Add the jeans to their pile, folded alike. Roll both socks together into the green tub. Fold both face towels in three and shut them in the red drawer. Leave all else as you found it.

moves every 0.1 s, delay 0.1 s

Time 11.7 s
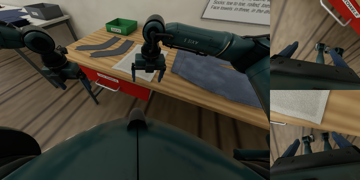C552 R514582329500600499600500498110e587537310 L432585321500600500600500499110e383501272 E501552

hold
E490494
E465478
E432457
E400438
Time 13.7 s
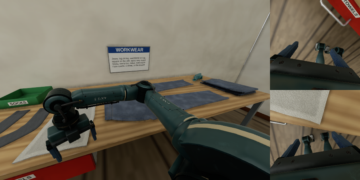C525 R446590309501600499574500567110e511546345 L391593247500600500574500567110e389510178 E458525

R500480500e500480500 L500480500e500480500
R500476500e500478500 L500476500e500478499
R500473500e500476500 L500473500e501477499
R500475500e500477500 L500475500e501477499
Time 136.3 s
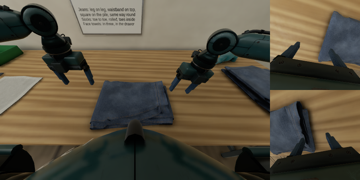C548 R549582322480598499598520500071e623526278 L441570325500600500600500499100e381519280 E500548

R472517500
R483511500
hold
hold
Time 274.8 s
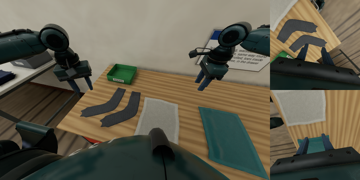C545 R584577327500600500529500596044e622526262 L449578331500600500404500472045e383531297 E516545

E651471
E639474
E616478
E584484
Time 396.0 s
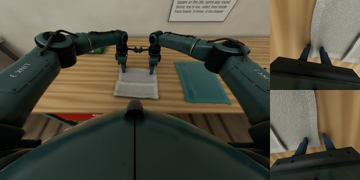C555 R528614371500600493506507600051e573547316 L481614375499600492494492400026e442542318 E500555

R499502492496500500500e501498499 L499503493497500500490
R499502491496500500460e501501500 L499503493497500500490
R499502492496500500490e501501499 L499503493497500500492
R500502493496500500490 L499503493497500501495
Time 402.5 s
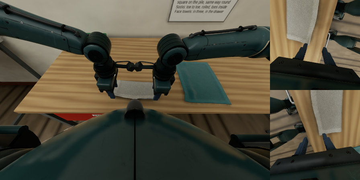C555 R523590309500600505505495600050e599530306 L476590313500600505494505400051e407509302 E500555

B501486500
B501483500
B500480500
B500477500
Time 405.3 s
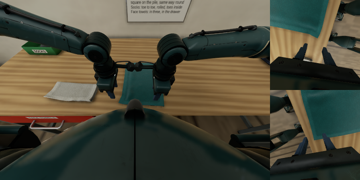C555 R523590309500600505505495600050e599530306 L476590313500600505494505400051e406509302 E500555

B501482500
B501485500
B500488499
B500490499
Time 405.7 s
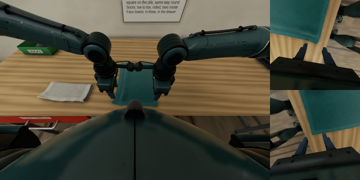C555 R523590309500600505505495600050e599530306 L476590313500600505494505400051e406509302 E500555

B500493500
hold
hold
hold
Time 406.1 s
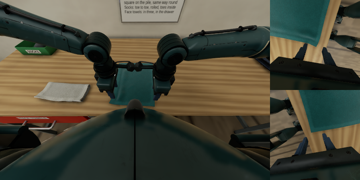C555 R523590309500600505505495600050e598530306 L476590313500600505494505400051e406509302 E500555

hold
hold
R497514500 L499514499
R494527499 L498527498
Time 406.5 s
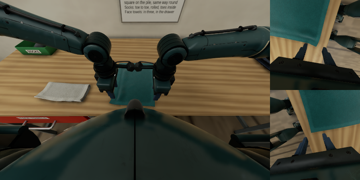C555 R523590309500600505505495600050e599530306 L476590313500600505494505400051e406509302 E500555

R493533499 L498533498
R492532500 L498532499500501500500
R493533499500501500500 L498532498
R493531499 L498531498e504515507
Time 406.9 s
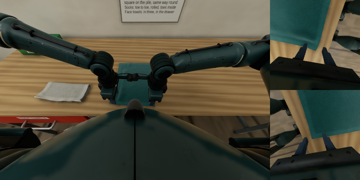C555 R519606308500600505506495600050e594539309 L475606312500600505494505400051e408518307 E500555

R496523500 L499523499e503510505
R498514500501500500500 L500514500501500499500e502506503
R500510500 L500510500
R500509499 L500509499
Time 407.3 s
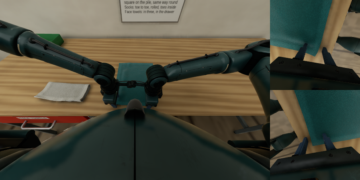C555 R518613308500600505506495600050e592543309 L475613312501600506494506400051e409521308 E500555

R500506500 L500506500
R500503501500500500487 L500503500500500500486
R500503503501500500500 L500503503500500500500
R501503507502500500477 L500503505502500500474
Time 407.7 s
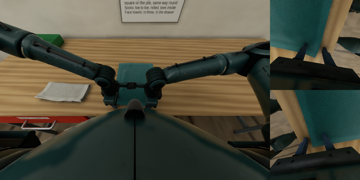C555 R518615308500600505506495600043e592544310 L475615312501600506494506400046e410522309 E500555

R501502508503500500500 L500503506503500500500
R501502507503500499490 L500503506503500500490
R501502507503500499490 L500503507502500500490
R501502508503500500490 L500503508502500500490
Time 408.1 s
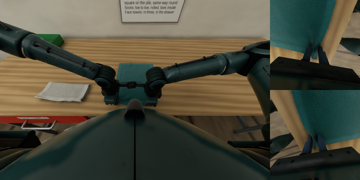C555 R518615311501600510506490599016e592544310 L475614314501599510493510401019e410522309 E500555

R501502508503500500492 L500503507502500500492
R501502507503500500494 L500503508503500500493
hold
hold
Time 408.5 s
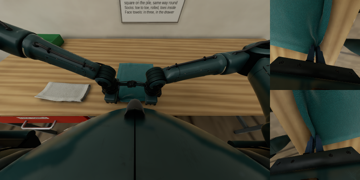C555 R518614314500599514506486599007e592544310 L475614317501599514493514401007e410522309 E500555

hold
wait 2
R501495498497501500500 L499495498497500500500
R501488493494501500500e501490500 L499488494494500500500
R500485486493500500500 L498485487493500501500
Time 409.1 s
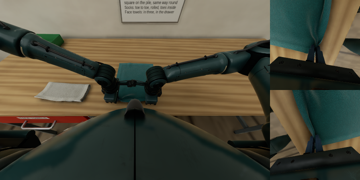C555 R519612312500599510507490599005e592542309 L475612316501599510493510401007e409520308 E500555

R500485480493499500500 L497485480494499501500
R500486478494500500500 L497486478494500501500
R500486478494500500490 L497487479494500501500
R500485480493500501500 L497486480493500500500e496490494
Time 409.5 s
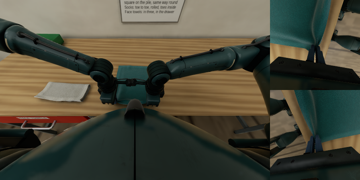C555 R518606304500600502506498600005e593540309 L474606308500600502493502400007e407518306 E500555

R500486484493500501500 L497485483493500500500e495491494
R501491490 L498490490
R501497496498500499500 L499497497498500501500
hold
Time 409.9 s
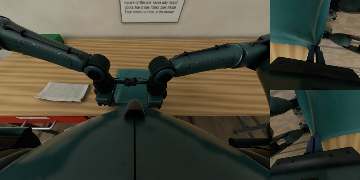C555 R518602299499600495506505600004e594538309 L474602302500600495493495400007e406515304 E500555

hold
hold
hold
R502494515498500500500 L500494514498500501500
R503488529496500500500 L501488529496500501500
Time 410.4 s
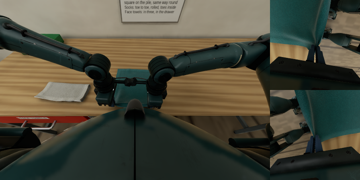C555 R518601299500600494506506600004e593538309 L474601303500600494493494400007e406515305 E500555

R503489538493500500500 L502489538493500501500
R504494540492500500500 L502494540492500501500
R504501534492500500500 L501501534492500501500
R504506527492500500500 L500506527492500501500e512510509
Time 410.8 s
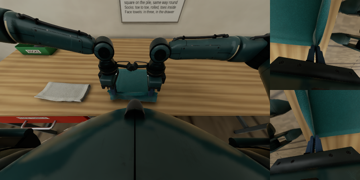C555 R519598314499599485506515599004e594537309 L475597318499599485493485401007e407517306 E500555

R503508523493500500500 L500509524493500501500e513510509
R503510523493500500500 L500510524493500501500e515512510
R504515526491500500500 L500516526491500501500
R504521527489500500500 L500521527490500501500
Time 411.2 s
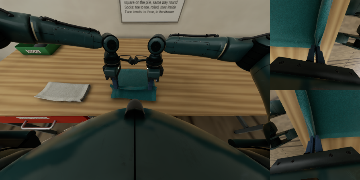C555 R520602326498596472506529596004e590541311 L475602330499596471493471404007e415524311 E500555

R503520522491500500500 L500520522492500501500
R503515514494500500500 L499515515494500501500
R503508507 L498508507
hold
